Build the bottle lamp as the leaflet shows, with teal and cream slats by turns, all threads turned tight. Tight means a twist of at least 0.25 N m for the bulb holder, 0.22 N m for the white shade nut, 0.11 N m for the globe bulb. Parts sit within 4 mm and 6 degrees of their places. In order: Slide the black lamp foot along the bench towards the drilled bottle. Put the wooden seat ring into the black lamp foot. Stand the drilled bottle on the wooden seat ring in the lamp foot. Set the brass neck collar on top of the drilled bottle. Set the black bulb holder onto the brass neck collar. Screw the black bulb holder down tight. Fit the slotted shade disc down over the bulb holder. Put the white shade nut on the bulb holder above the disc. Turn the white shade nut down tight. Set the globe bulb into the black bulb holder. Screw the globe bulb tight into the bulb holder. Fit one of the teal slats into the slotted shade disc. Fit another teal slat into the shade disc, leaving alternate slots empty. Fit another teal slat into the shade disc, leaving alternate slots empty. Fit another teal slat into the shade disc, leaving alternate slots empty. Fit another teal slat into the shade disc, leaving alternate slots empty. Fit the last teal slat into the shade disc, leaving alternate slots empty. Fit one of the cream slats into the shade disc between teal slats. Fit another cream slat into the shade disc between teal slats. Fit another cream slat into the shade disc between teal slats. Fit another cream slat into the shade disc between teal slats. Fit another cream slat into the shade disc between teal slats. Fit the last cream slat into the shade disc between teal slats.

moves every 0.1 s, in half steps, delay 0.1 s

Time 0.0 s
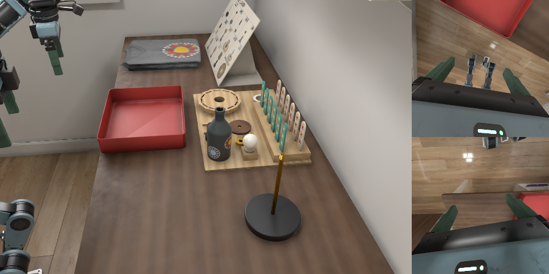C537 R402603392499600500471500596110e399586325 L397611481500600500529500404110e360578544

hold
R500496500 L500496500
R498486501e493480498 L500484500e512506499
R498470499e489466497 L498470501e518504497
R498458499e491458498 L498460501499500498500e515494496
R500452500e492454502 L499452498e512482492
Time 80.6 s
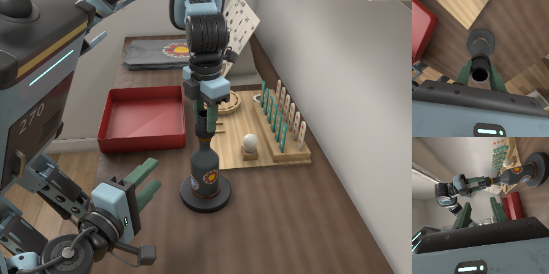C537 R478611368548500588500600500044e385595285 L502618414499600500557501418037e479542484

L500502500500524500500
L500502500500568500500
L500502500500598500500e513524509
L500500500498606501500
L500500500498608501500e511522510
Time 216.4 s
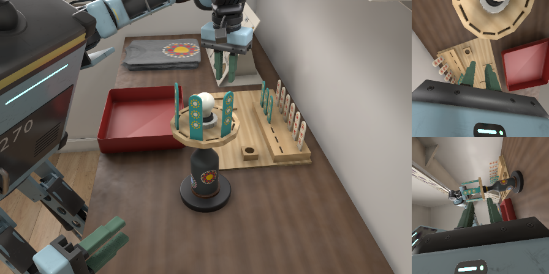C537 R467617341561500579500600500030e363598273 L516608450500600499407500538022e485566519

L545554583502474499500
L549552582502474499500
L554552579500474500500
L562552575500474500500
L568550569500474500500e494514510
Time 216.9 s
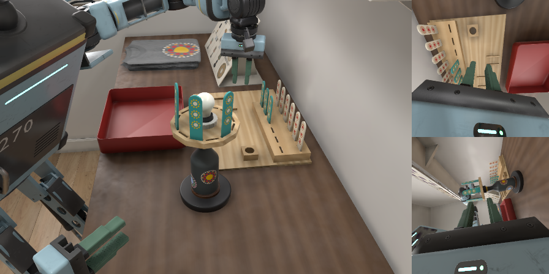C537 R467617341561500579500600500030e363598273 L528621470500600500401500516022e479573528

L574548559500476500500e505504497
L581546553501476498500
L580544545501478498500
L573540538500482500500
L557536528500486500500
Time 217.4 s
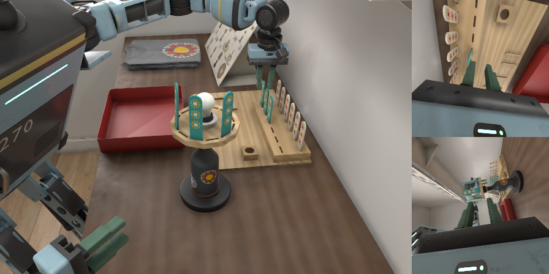C537 R467618341561500579500600500030e363598273 L550635486499600500400499493022e483577524

L535532513
L513526503499498498500
L504512499
hold
hold
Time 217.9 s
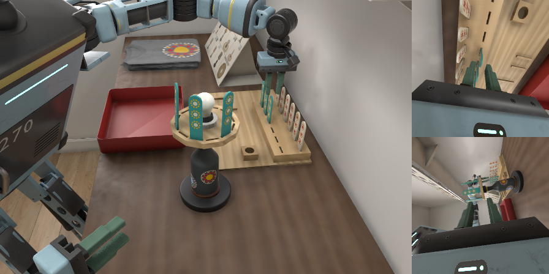C537 R467617341561500579500600500030e363598273 L555640489500600500401500490022e485579521

hold
L500514500
L500530500
L498548499502498499500
L498558499501498498500
L499550498
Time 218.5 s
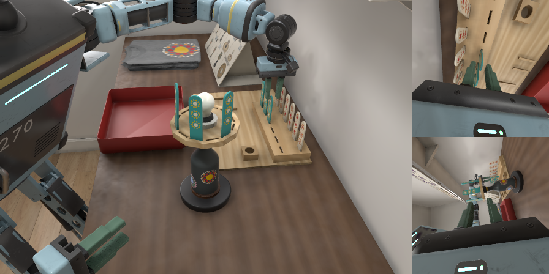C537 R467618341561500579500600500030e363598273 L554646488500600500401500489022e486581521

L500534500
L500518500
hold
hold
L500498500500500500478
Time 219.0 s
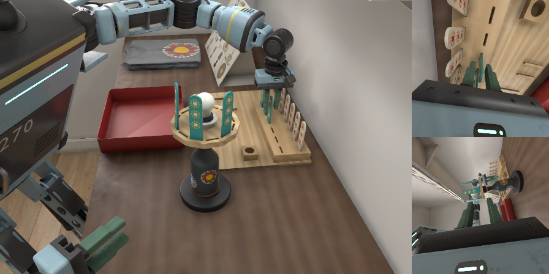C537 R467617341561500579500600500030e363598273 L554654488501600501401501489022e486584521

hold
L500500500
hold
hold
hold
L500484500e497486503
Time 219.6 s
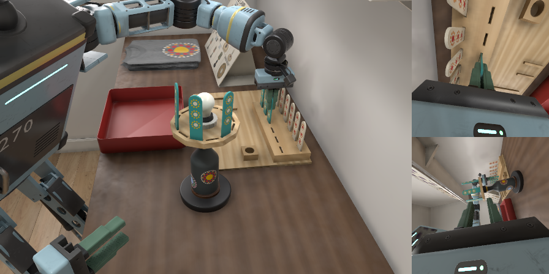C537 R467617341561500579500600500030e363598273 L554654488501600500401501489003e486584521

L500464500
L500442500
L497426497502502499500
L484420486502508499500
L470424473500512500500
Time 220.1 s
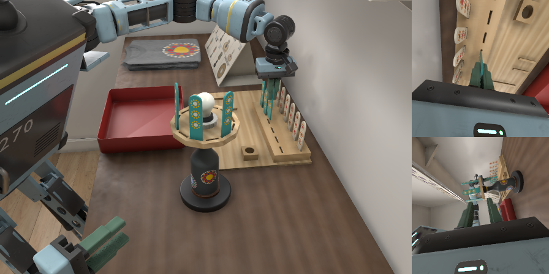C537 R467617341561500579500600500030e363598273 L554643488501600501401501489003e485580522

L456426460500516500500
L448428452501520502500e492472508
L442430445501524502500e490472503
L439434444501524502500e496478501
L437440442501526502500e499478496
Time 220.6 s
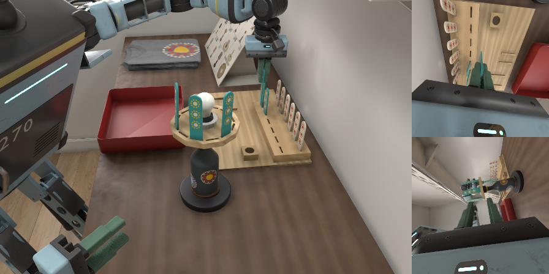C537 R467617341561500579500600500030e363598273 L542622477502600501400502506003e482573525

L436442439499526502500
L433448437499526502500
L433448437501528502500
L433450437501528502500
L431452436501528502500
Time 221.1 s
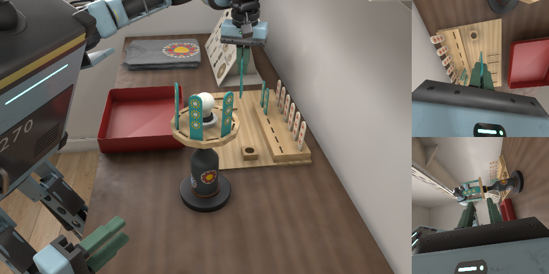C537 R467617341561500579500600500030e363598273 L523606459501600501405501532003e483566522

L431454436499528502500e513468470
L431454436498528501500e512462466
L430458434500528500500
L428468432501528502500
L428478432501528502500
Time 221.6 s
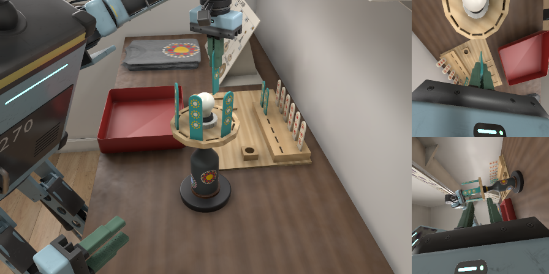C537 R467617341561500579500600500030e363598273 L504594441501600501417500556003e487558511

L433488437498528501500
L447500450498522501500e511482464
L462512465499516502500e507488473
L478522481
L492528492
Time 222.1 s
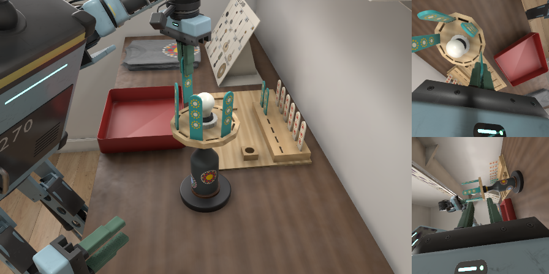C537 R467618341561500579500600500030e363598273 L490593427500600500430500572003e490554502

L499516498500500500500
hold
L500500500
hold
hold
L502502499500502500500
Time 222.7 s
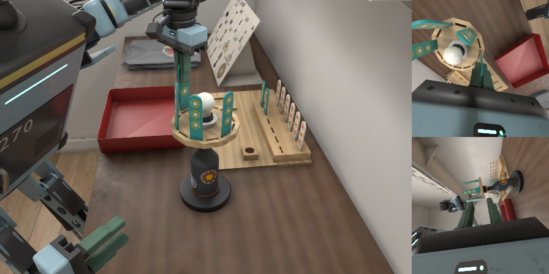C537 R467617341561500579500600500030e363598273 L490596427500600500430500572003e491555502

L503504497
L503506497
L502508499
L500508500
L500508500
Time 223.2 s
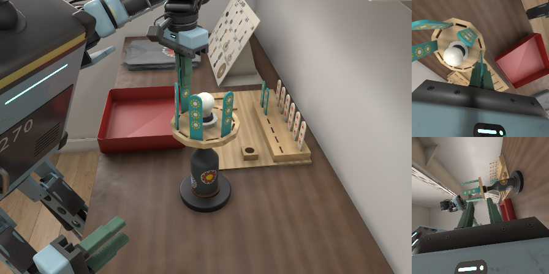C537 R467618341561500579500600500030e363598273 L490598426500600500431500572003e491556502

L500514500
L500518500
L500512500
L500504500498500501500
hold
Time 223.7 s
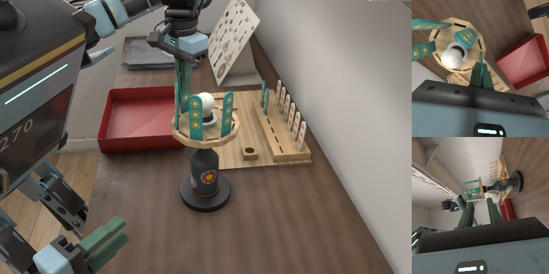C537 R467617341561500579500600500030e363598273 L490600426500600500431500572003e492557502

hold
L500500500
hold
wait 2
L500500500500500500510
L500500500500500500505
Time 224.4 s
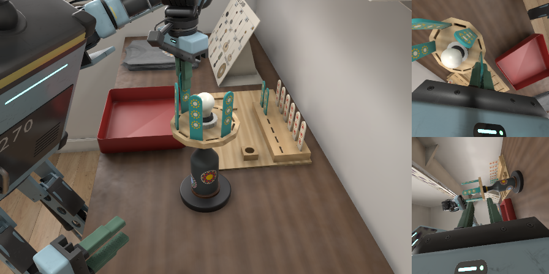C537 R467618341561500579500600500030e363598273 L490600426500600499431501572010e492557503

hold
hold
hold
hold
L500500500500500500512
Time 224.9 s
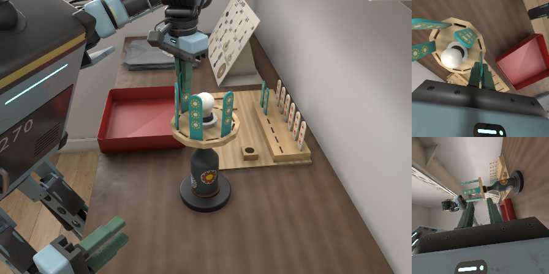C537 R467617341561500579500600500030e363598273 L490600426500600499431501572006e492557503

L500488500
L500474500
L499450498
L500434500
L505440505500498500500
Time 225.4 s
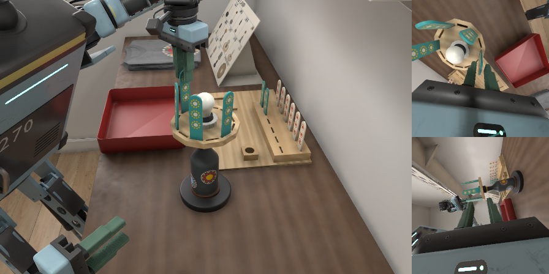C537 R467617341561500579500600500030e363598273 L490592426500600499431501572018e491555502

L512462513502496499500
L524494527502490499500e490498523
L536520542500484500500
L549536557500480500500
L557546565500478500504
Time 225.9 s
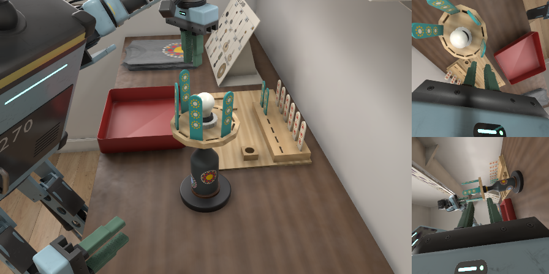C537 R467618341561500579500600500030e363598273 L498590435500600500423500564018e488556509

L560550571500476500500
L560550571500474500500
L560550569500474500500e478534547
L560552569500474500500e475526544
L560550569500476500500
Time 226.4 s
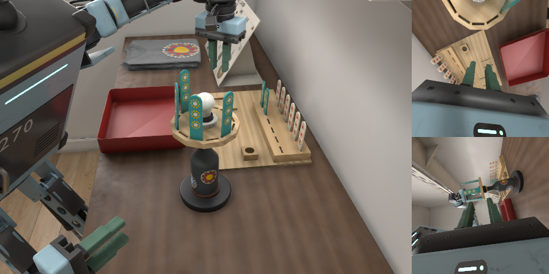C537 R467618341561500579500600500030e363598273 L514604454500600499410500544022e482566523

L560550571502476499500
L560550571502476499500
L560550571499474498500
L560550571499474498500
L562550568500474500500
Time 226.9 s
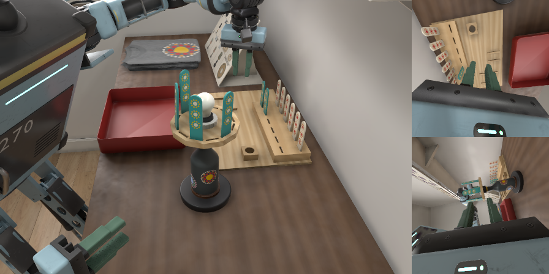C537 R467617341561500579500600500030e363598273 L529616472500600500403500524022e479572529

L562550568500476500500e496512507
L562550568501476498500e499508502
L560550569501476498500
L559550567500476500500
L554546560500478500500
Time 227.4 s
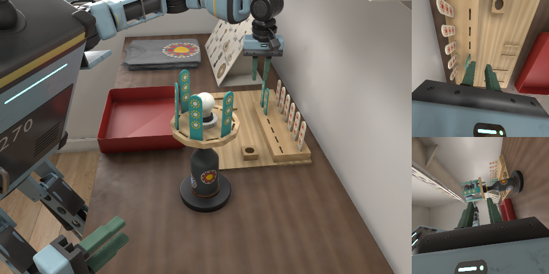C537 R467618341561500579500600500030e363598273 L546631493499600500400499499022e479577529

L545542550500480500500
L529536531499488498500
L516530512501494498500
L505518503
hold
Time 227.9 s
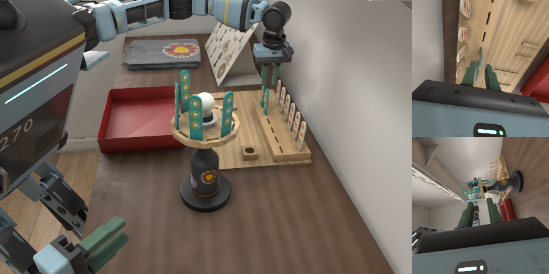C537 R467617341561500579500600500030e363598273 L553640501500600500401500489022e481580527

hold
L500500500
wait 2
L500514500
L500532500
L500550500
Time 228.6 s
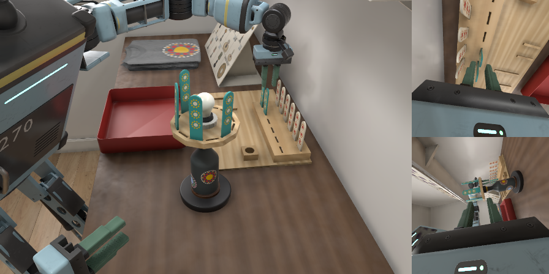C537 R467617341561500579500600500030e363598273 L553641501500600501401500489022e481580527

L499558498e501512498
L499550498e505508495
L499534498
L502516499499500498500
hold
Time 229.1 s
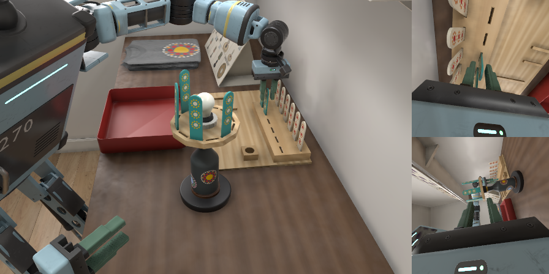C537 R467617341561500579500600500030e363598273 L553653501500600501401500489022e482583526

hold
L500500500500500500478
hold
hold
L500500500
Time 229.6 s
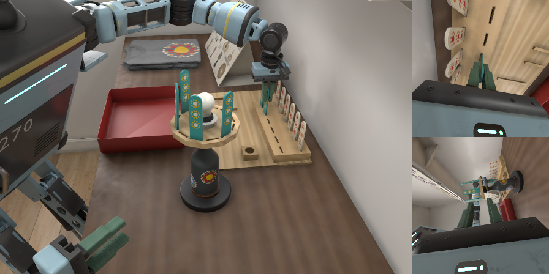C537 R467618341561500579500600500030e363598273 L553654501500600501401500489004e482584526

hold
hold
L500484500
L500464500
L500442500
L497428497
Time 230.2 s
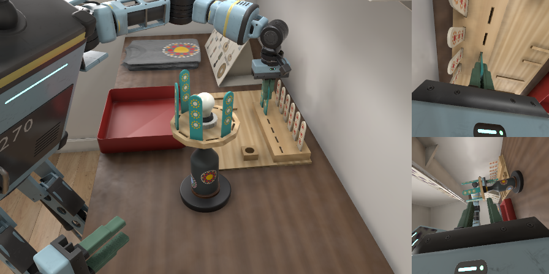C537 R467617341561500579500600500030e363598273 L553649501500600501401500489003e481582527

L490430484500492500500
L477440469500484500500
L466448449500476500500
L456450435501468502500e493478506
L452452428499464502500
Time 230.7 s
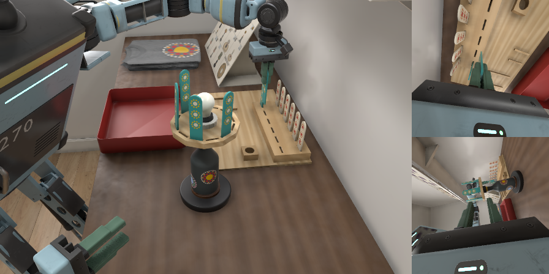C537 R467617341561500579500600500030e363598273 L548634494501600500402501478003e479578529

L451450426499464502500
L450450429501466502500
L450450429500466500500
L452452428498464501500
L451452426499464502500e513470478
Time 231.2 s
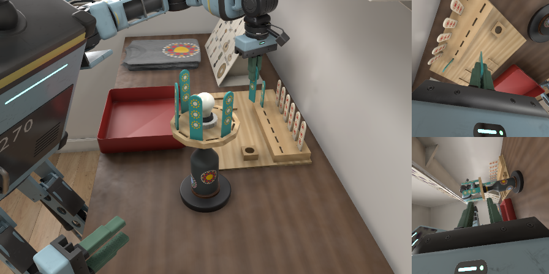C537 R467617341561500579500600500030e363598273 L534619473501600500416501445003e480573527

L451450426501464502500e517470473
L450450429500464500500e516472473
L450452429500464500500
L452452428499464502500
L452450428498464501500
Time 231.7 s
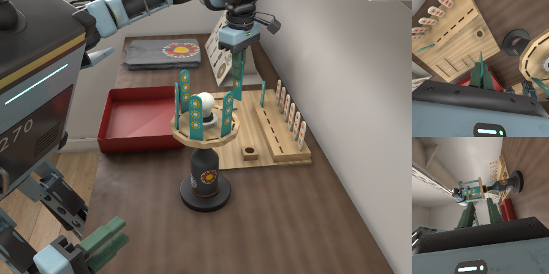C537 R467618341561500579500600500030e363598273 L522607455501600501437501422003e484566520

L452452428500464500500
L455452431500466500500e514458453
L458458437501470502500e510458454
L466476451498476501500
L477496467498482501500
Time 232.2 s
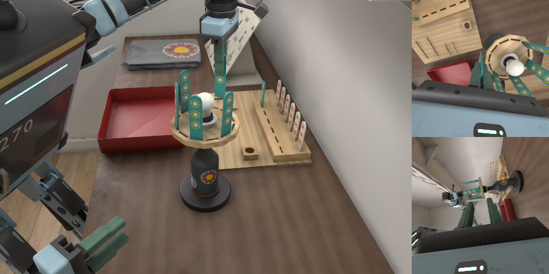C537 R467618341561500579500600500030e363598273 L510594436501600500464501407003e489556508

L489512482
L496522493
L499516498500498500500
hold
hold
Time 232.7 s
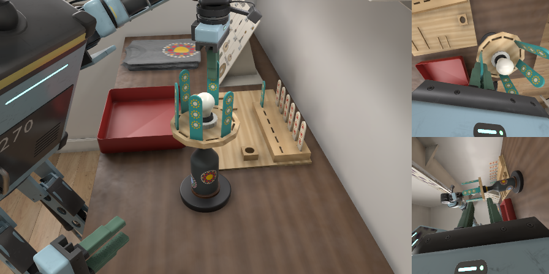C537 R467618341561500579500600500030e363598273 L507596431501600500473500404003e490556505

hold
hold
L499504498
L498508499501502502500
L498510499
L499508498
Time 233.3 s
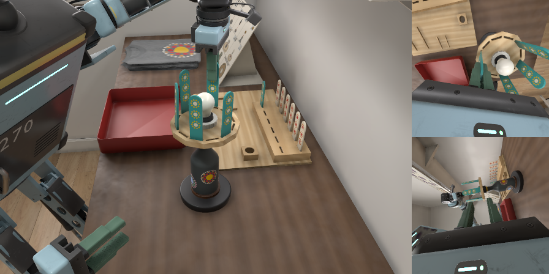C537 R467617341561500579500600500030e363598273 L506597431500600500472500404003e490556505

L500508500
L500508500
L500514500
L500518500
L500512500
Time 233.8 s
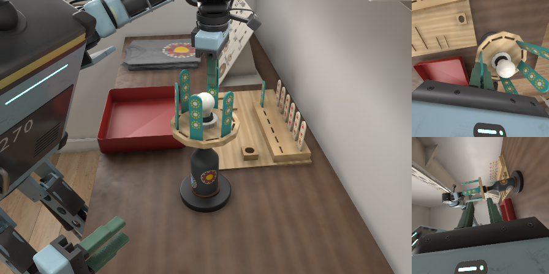C537 R467618341561500579500600500030e363598273 L506600430500600500472500404003e491558505

L500504500
hold
hold
L500500500
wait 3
L500500500500500500510
L500500500500500500505
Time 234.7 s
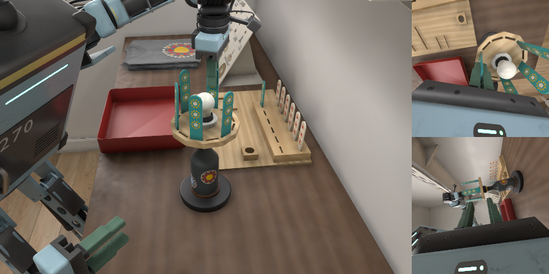C537 R467618341561500579500600500030e363598273 L506600430500600500472500404010e491558505

hold
hold
hold
hold
L500494500500500500512
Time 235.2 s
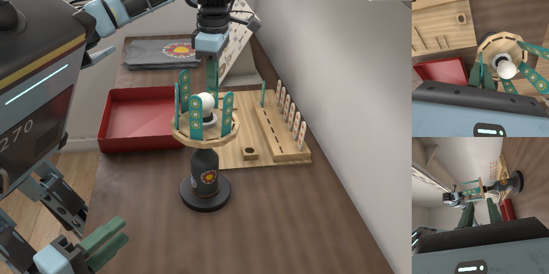C537 R467617341561500579500600500030e363598273 L506600430500600500472500404006e491558505

L500480500
L500462500
L500440500
L499434504
L498450515500504500500
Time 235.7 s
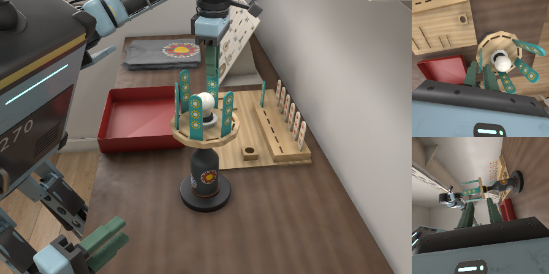C537 R467617341561500579500600500030e363598273 L506590430500600500472500404018e490555504

L496480532500510500500
L494508555500516500500e482514548
L494530576500522500500e473528569
L495542590500526500500e467544579
L499546596500530500504e460548581
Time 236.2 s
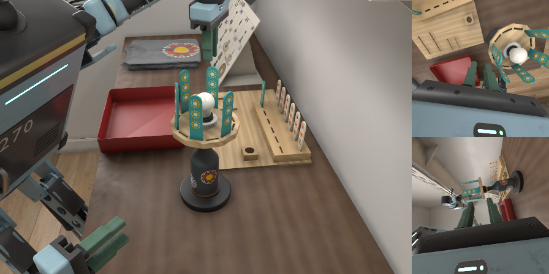C537 R467618341561500579500600500030e363598273 L505591447500600500456500410018e484559518

L505548596500532500500
L515550595500532500500
L527554592502534501500
L534552588502534499500
L540552587500534500500
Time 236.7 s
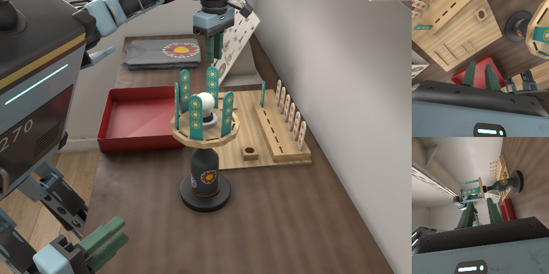C537 R467618341561500579500600500030e363598273 L510605472500600500431500428022e471572535

L544552586500534500500
L549552580500534500500
L554552577502534499500
L558554576501534498500
L565552572499534498500
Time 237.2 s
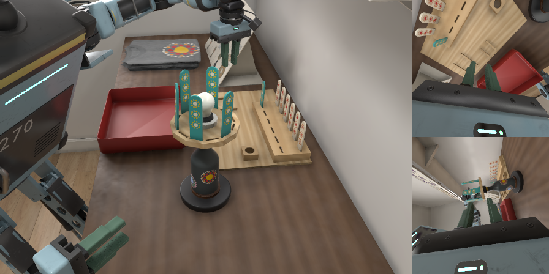C537 R467618341561500579500600500030e363598273 L523620494500600500412500453022e464579542

L571550564499534498500
L579548553499532498500e526496483
L585546547499530498500e538494473
L585544539501528498500e546496465
L575542534502524499500
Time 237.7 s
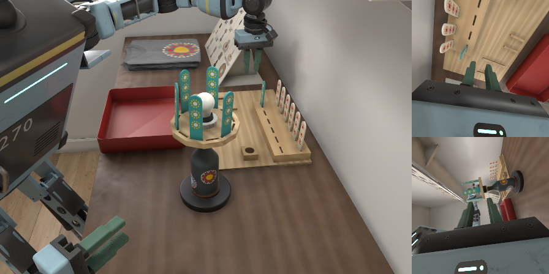C537 R467618341561500579500600500030e363598273 L541632509499600500403499478022e469579538

L560532523499518498500
L536532511499510498500
L515526502501504498500
L506512498501502498500
L501502498
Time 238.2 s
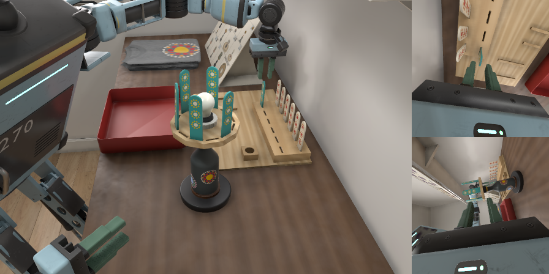C537 R467617341561500579500600500030e363598273 L551640514500600501401500489022e477580531

hold
hold
hold
Le500492500
Le500484500
Le503480497
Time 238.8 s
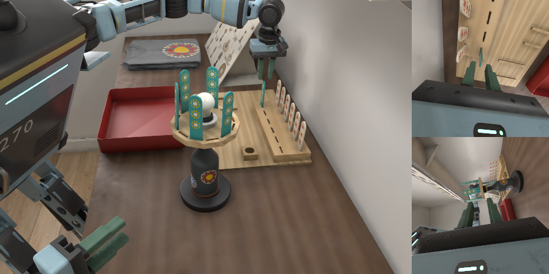C537 R467618341561500579500600500030e363598273 L551640514500600500401500489022e477580531

hold
Re500498500 Le503480495
Le502480493
Le500478494
Le502476493
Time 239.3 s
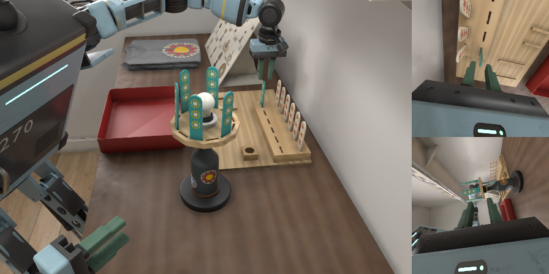C537 R467618341561500579500600500030e363598273 L552640513500600500401500489022e477575531

L500500500
hold
hold
hold
L500514500
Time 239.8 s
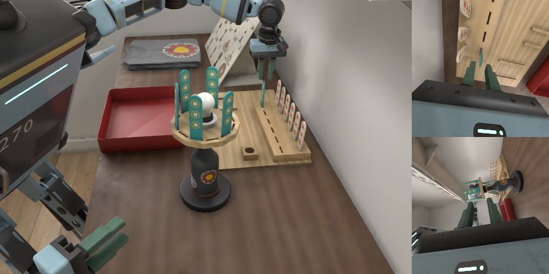C537 R467618341561500579500600500030e363598273 L552640513500600500401500489022e477572530

L500532500e502518501
L499550498e504530501
Re500504500 L500558500e504530499
L498548501
L500532500
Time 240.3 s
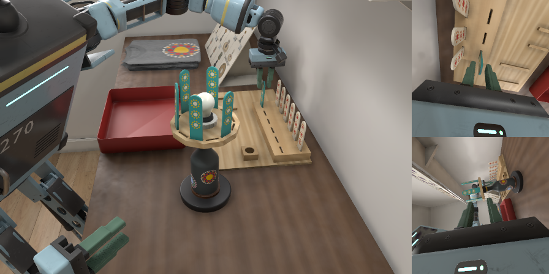C537 R467618341561500579500600500030e363599273 L551650513500600501401500489022e478577529

L498520499
hold
L500500500
hold
L500500500500498500478
hold
